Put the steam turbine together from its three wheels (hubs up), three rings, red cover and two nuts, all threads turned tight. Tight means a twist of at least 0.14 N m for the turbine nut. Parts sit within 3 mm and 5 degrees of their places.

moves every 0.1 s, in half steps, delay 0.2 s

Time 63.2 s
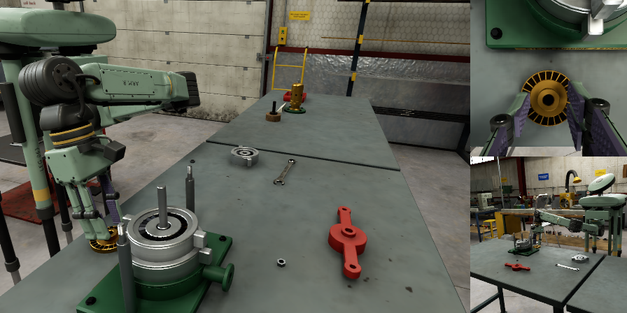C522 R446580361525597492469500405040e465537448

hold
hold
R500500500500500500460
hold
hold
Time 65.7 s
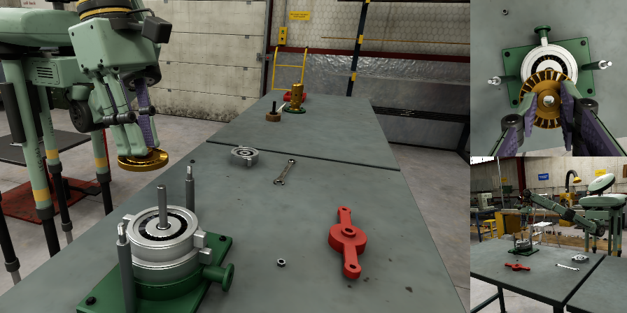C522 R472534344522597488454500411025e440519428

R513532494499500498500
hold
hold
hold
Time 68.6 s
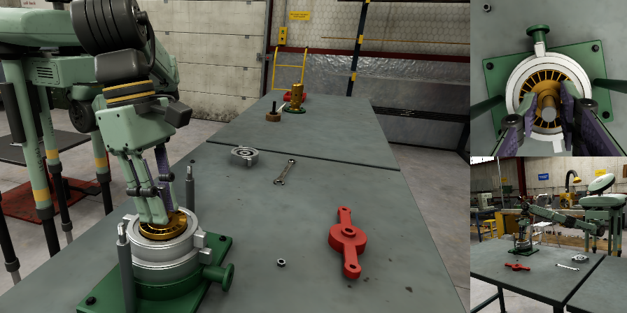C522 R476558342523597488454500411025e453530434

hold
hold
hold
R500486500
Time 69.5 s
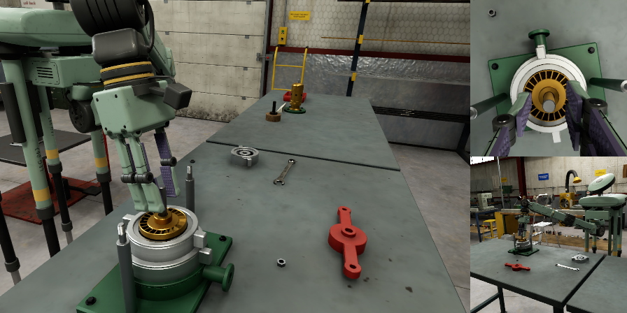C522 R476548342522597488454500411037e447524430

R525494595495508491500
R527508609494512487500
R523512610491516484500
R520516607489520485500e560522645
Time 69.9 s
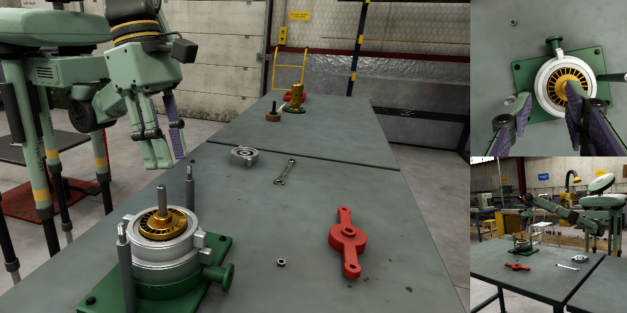C522 R479541357527595484450500414037e460522452

R523518610489522485500e548534646
R525518610489522485500e536542644
R524518606489522485500
R522520606487522485500
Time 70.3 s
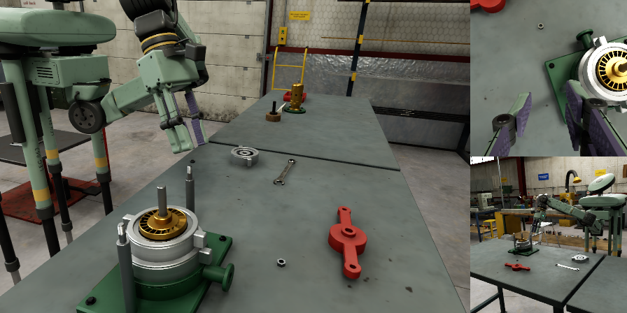C522 R484544379535589471438500422037e470528483

R523522608485522486500
R522520606486522488500
R523520604486522488500
R524520606484522489500e471602617
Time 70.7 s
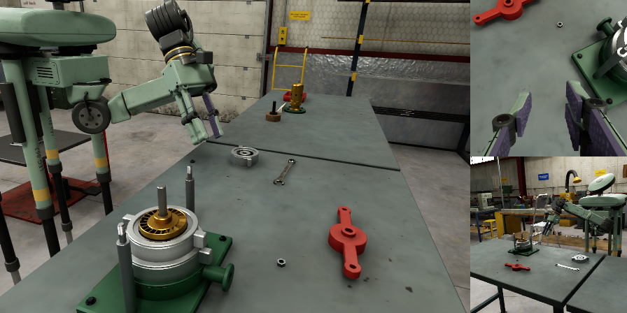C522 R489548402539581456426500433037e471541512

R524522606484522489500e460614610
R523522604484522489500
R522522604484522490500
R522522604487522492500
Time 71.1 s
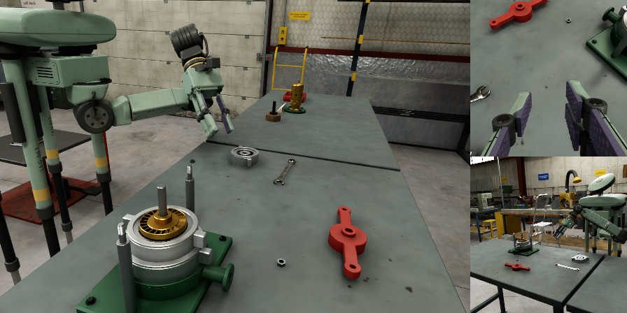C522 R494552424538571441416500446037e463564536

R522526604492522494500
R523526602496522499500
R523526602501522502500e459554524
R522528606503520501500
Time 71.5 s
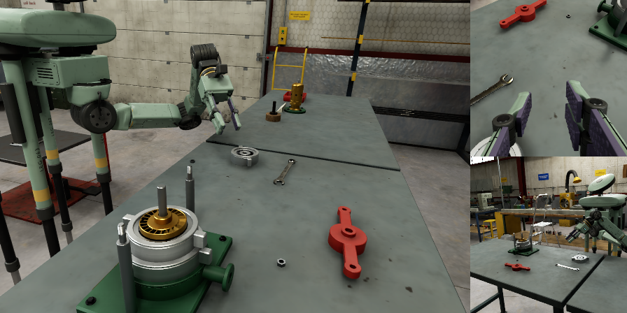C522 R498557447531563429408500460037e450584548

R522530604502518499500
R523532602500516500500
R522532586501510502500
R518536561503506501500
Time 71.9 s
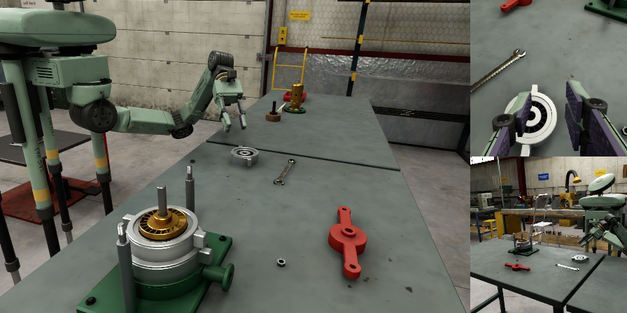C522 R503563469521563425403500474037e442592552

R511530532
R504516511
hold
hold
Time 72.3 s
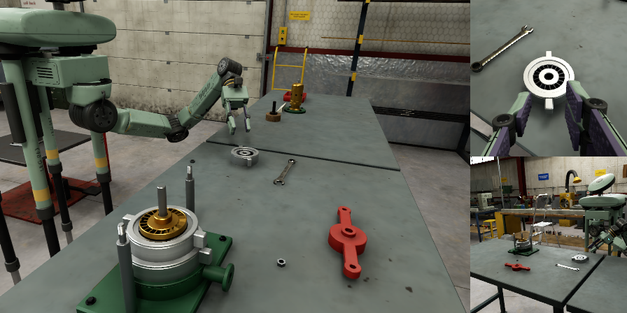C522 R506569480517563424402500478037e439596553

hold
R498524494500498500493
R497546490500496500500
R498550486500496500500
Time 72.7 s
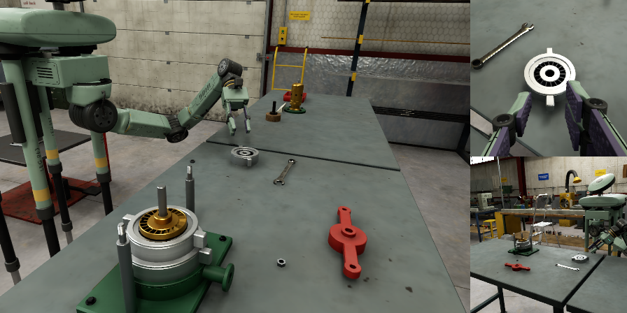C522 R506569480517563425403500478037e438597553

R501540483500496500500
R503530482
R503522484
R503510491
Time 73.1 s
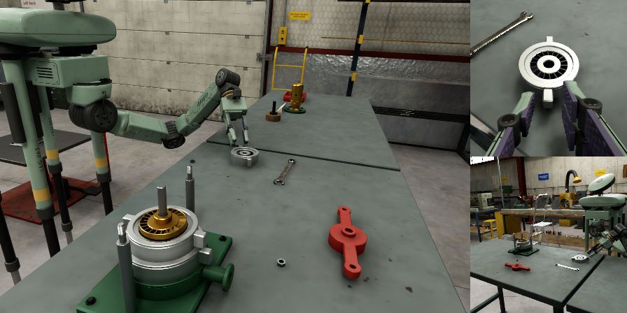C522 R506579477520563425403500475030e435604551

R501504496
hold
R500500500
R500500500500500500470
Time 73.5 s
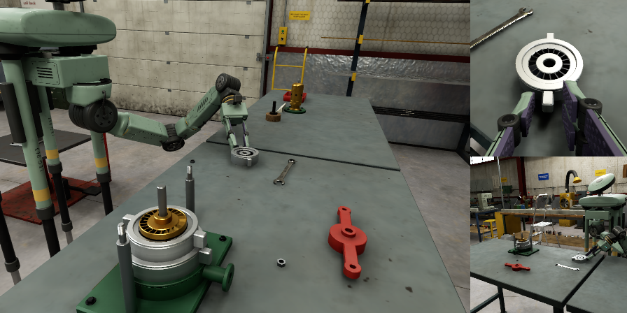C522 R506581475520563425403500475030e436605551

hold
hold
hold
hold
hold
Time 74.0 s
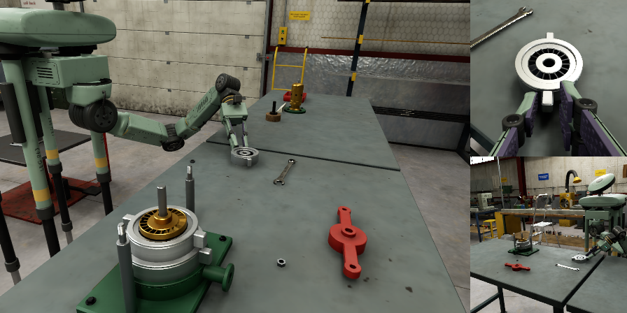C522 R506581475520563425403500475015e436605551

hold
hold
R499496498
R498472492
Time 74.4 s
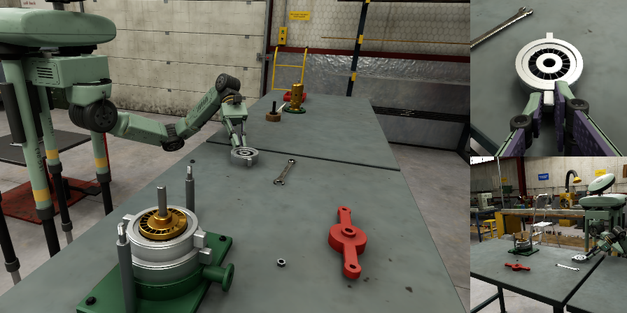C522 R506581475520563425403500475012e436605551

R493448479500498500500
R484436452500494500500
R476436428498490501500
R469442411497486499500
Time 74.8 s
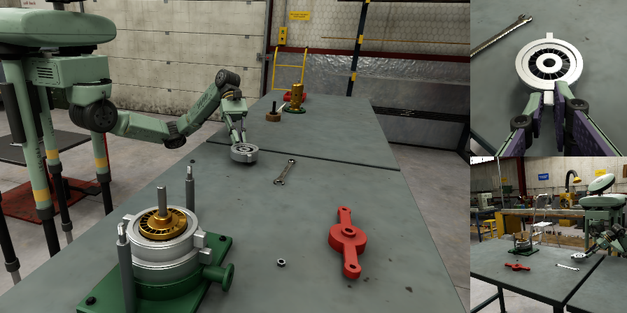C522 R505574472520564426404500474012e440598551

R468446407497480499500e537458486
R467450406497476499500e544450479
R469454405498476501500
R467456406498476501500
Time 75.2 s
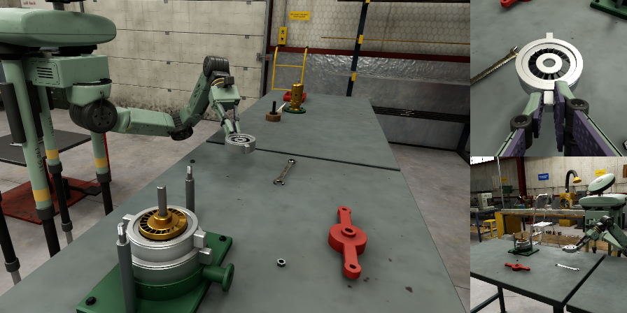C522 R499562453530564429408500461012e449587548

R466456404497476499500
R466458404497476499500
R466460404498476501500
R467462406498476501500e549402419
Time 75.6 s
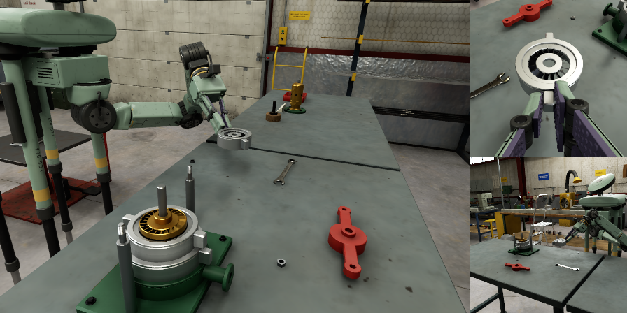C522 R492553433543564436416500445012e460568540

R466462402497474499500e545402407
R466464404497476499500e534402396
R466464402497476499500e525404389
R466466402500476500500
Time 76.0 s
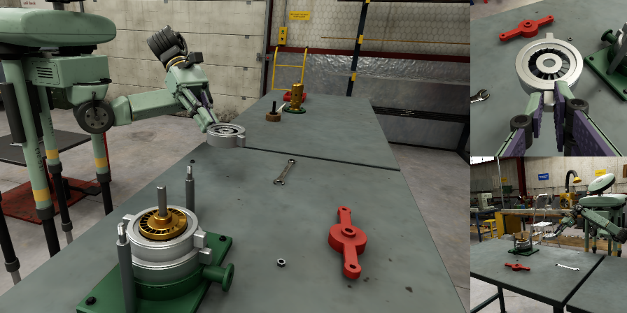C522 R485545412554564445428500430012e469546520

R466468402500476500500
R466468402497476499500
R465470400497476499500
R465474398497476499500e472446364
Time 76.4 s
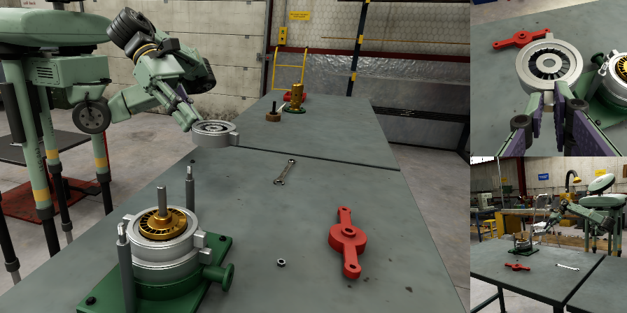C522 R478539393562564455440501420012e470531500

R465478400499476498500e474478355
R465484400499476498500e464490358
R465492400499478498500e451488371
R463500399499484498500
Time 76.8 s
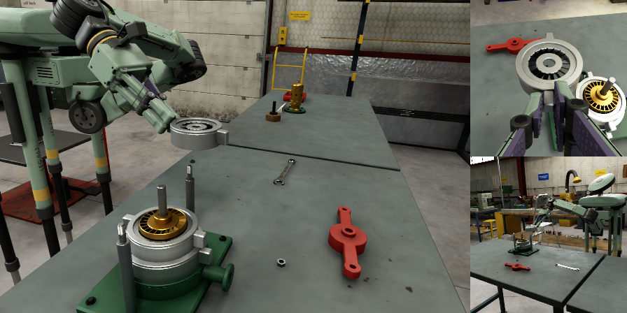C522 R470533369570564468458500409012e463519463

R468516407497490499500
R480536437497496499500
R491546467
R499534490500500500500
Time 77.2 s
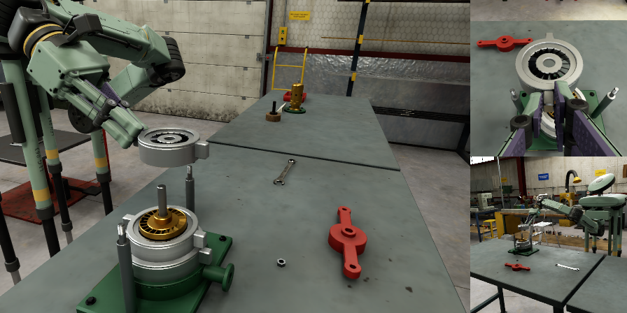C522 R462534349574563477470500405012e452519442

hold
hold
hold
hold
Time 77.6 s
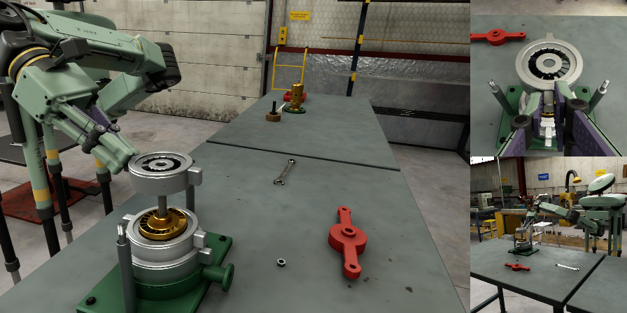C522 R462540346574563477470500405012e453521441

hold
R498508501
R499520503
R499538503
R500552500502500499500
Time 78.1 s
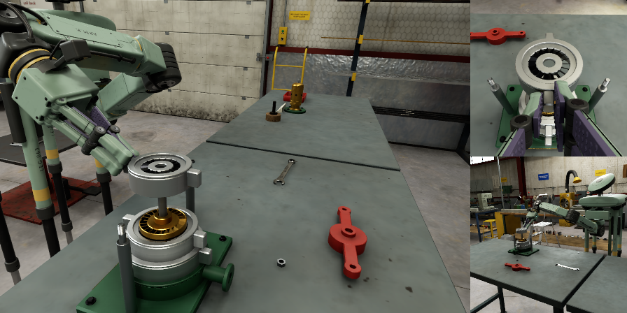C522 R462542347574563477470500405012e454522441

R500554500
R500546500
R500532500
R500520500
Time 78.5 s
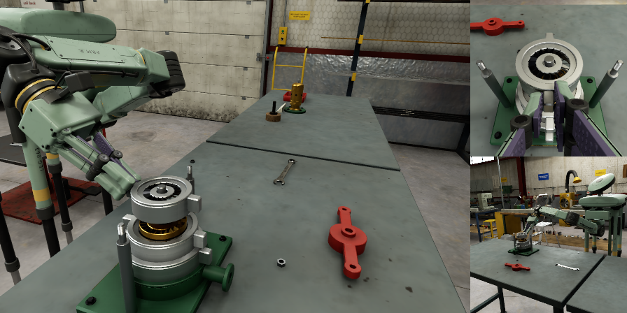C522 R462552347574564477470501405012e456526441

R498510501
hold
hold
R500498500
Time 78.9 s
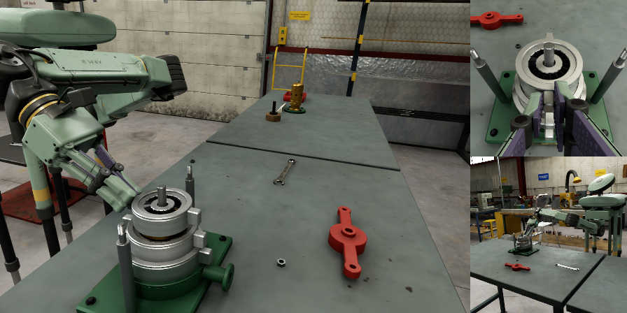C522 R462555347574564477470501405012e457527441

hold
R500500500
R500502500497502499500
R500508500
R501510502
R498508501
R498504501
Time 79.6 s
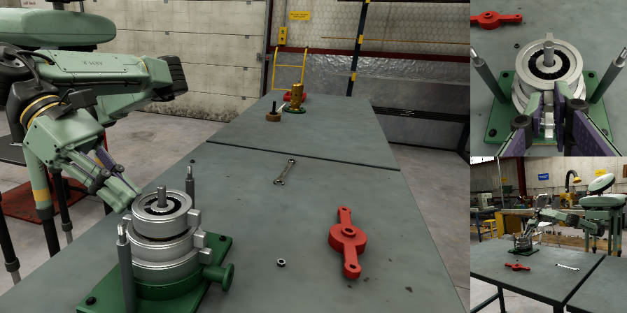C522 R462557347573563476469500405012e457528441

R499504498
R502506499
hold
hold
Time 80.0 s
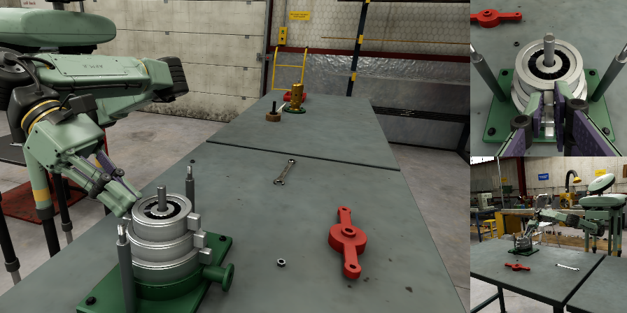C522 R461558347574563476469500405012e458528441

hold
R500500500500500500540
R500500500500500500540
R500500500500500500540
